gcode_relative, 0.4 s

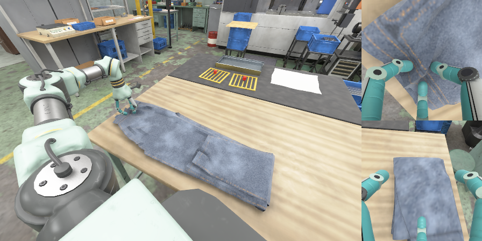R 619 -446 239, 74 6 -67, -16 -95 -27, 119, tips 0 -67 147, 59 34 146, -59 34 147. L 341 672 22, 5 -14 -99, 29 -95 15, 36, tips 0 25 146, 24 -12 146, -24 -12 146. Base. Head 43 43. Camera 84 56 516, 53 50 -68, 68 -73 0

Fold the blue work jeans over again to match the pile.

T1 G91 G1 X0.1 Y0.4 Z0.1 A0.0 B0.0 C0.0 S119.5
T2 G91 G1 X-0.1 Y2.1 Z-1.8 A0.0 B0.0 C0.0 S0.0
T2 M100 (thumb) 0.0 -19.0 -7.4
T2 M100 (index) -20.7 12.3 -11.2
T2 M100 (middle) 21.0 12.3 -11.2
